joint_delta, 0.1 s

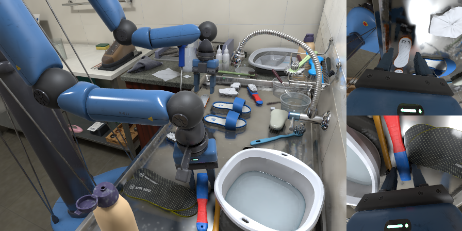R joints 13 11 81 4 -86 -103, 523 -305 21, 12 4 -99, -99 2 -12, 41. L joints -3 19 75 11 -97 -106, 534 151 48, -7 -19 -98, 94 -34 0, 56. Torso joints 751. Base. Camera 534 -688 478, -14 83 -55, 99 10 -10

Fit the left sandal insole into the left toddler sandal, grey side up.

R501500501501498500501 L501503460499539492500 B500500500
